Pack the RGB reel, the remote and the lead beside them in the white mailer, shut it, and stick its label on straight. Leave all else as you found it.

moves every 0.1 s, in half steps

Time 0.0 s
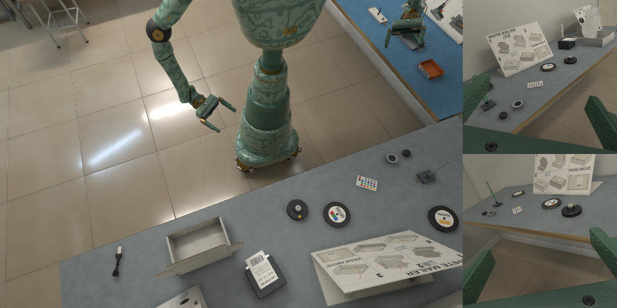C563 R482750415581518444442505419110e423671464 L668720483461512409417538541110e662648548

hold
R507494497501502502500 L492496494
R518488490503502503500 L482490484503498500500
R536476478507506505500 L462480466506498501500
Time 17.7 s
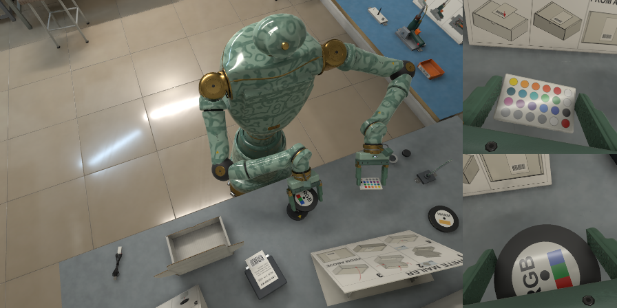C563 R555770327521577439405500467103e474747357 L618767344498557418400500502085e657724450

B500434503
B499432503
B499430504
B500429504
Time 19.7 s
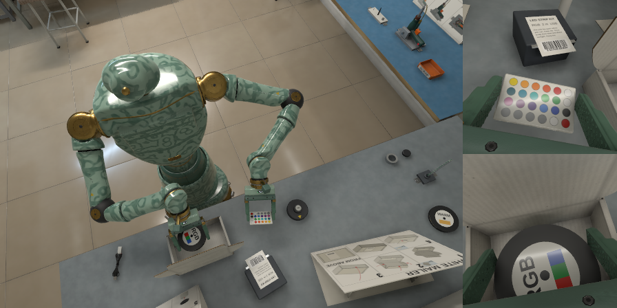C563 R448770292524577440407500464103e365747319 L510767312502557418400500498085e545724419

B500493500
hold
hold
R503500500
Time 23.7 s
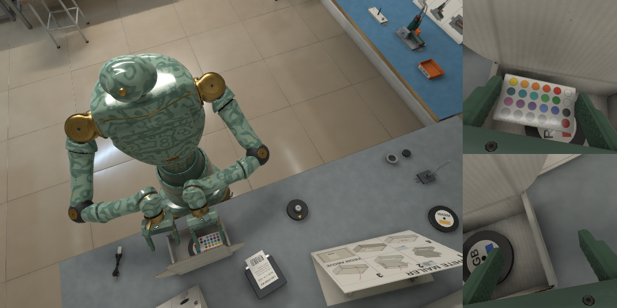C563 R418773290514579441402501478079e344750320 L461773291522568430405499470085e510745372

R385502495501514502500 L432506473506490501500
R385500495501514502492 L456502484503494500500
R389502497501512502500 L482500494
R389506497503512503493
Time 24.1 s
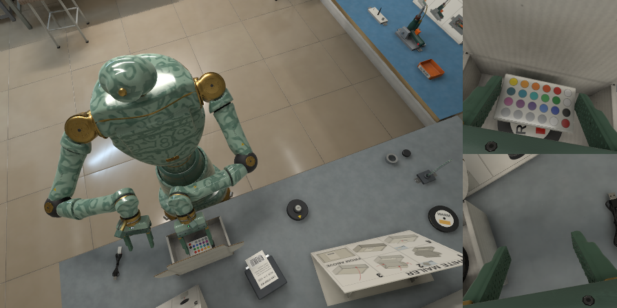C563 R395773290508580440401501487064e322746325 L453773288524569432406500466085e499747365

R389514497503514503500 L500500500500500500500
R389522497503514500494
R395530495500512500500 L498498501
R407534496501510502500
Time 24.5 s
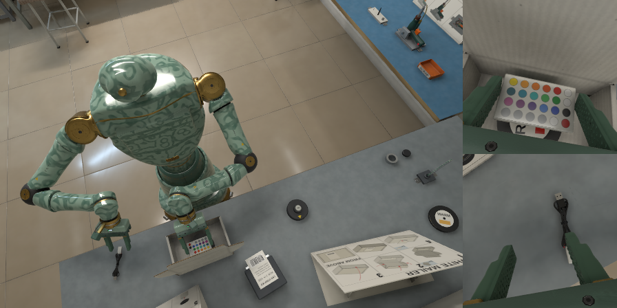C563 R373779289503581441400500496058e302738335 L453773288525569432406500466085e499747365

R431528497501508502500
R456518500500506500500
R477510501
R493504501500500500497
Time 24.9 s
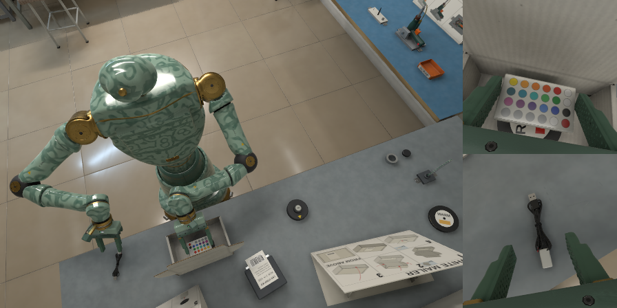C563 R364782289501581441400501500058e294732340 L453773288525569432406500466085e499747365

R500500500501500502497
hold
hold
hold
hold
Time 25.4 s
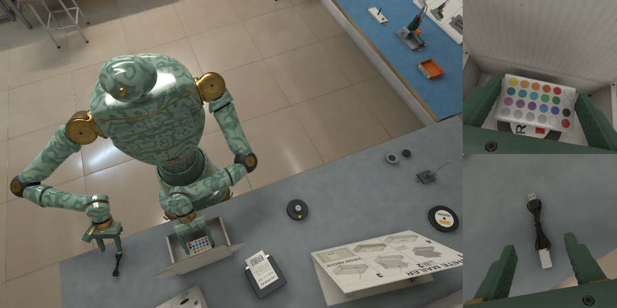C563 R364783289500581441400500500055e295732340 L453773288525569432406500466085e499747365

L502518496
L502538490
L502562483
L502576480
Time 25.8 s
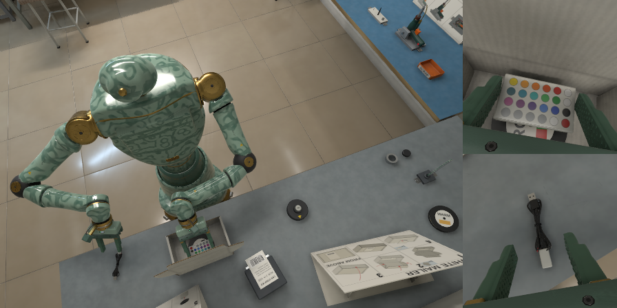C563 R364783289500581441400500500055e295732340 L453783285525569433406500466085e498748365

L505566483
L504544489
L503524495
L500514497
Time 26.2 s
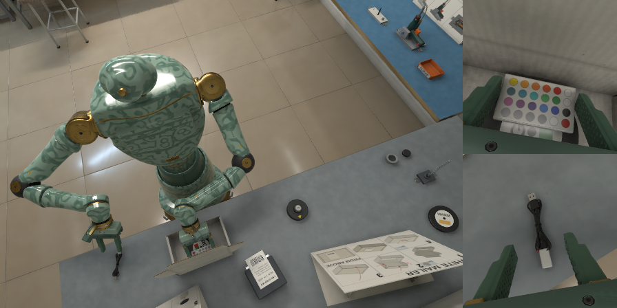C563 R364782289500581441400500500055e295732340 L454792283525569432406500466085e496750366

L502510499
L500506500500500500516
L500504500
L500500500
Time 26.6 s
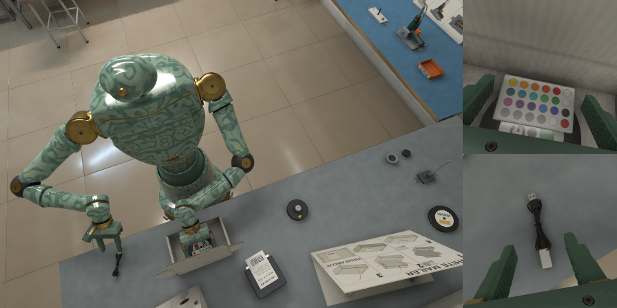C563 R364783289500581441400500500055e295732340 L454793282525569432406500466101e496750366

hold
hold
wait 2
R501514492 L498484504
R501532479 L498466510
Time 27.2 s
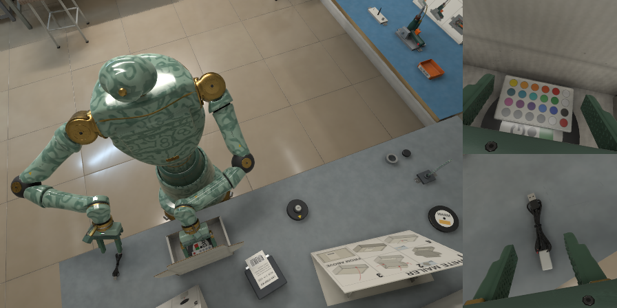C563 R365785287500581442400500500055e295733340 L454791283525569432406500466101e496750366

R502552465499498498500 L495438517
R503560456 L497418525500502500497
R502550462500498500500 L514414540500508500500e544476510
R503534475 L534424552500514500495e570474526
